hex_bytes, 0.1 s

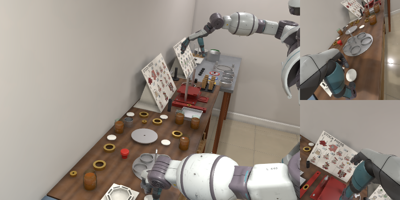R 325 524 1847, 0 100 0, -94 0 33, 119, tips 21 -14 152, 30 130 154, 6 130 155. L 62 837 848, 0 100 0, 39 0 -92, 36, tips 23 -19 141, 23 -97 142, 8 -54 93. Base. Camera 862, 3 43 90, 100 -7 0

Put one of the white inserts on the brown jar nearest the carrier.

800800800800800800000800800800800800800800800800800802821800800800B19800800800800800800800800800800800800
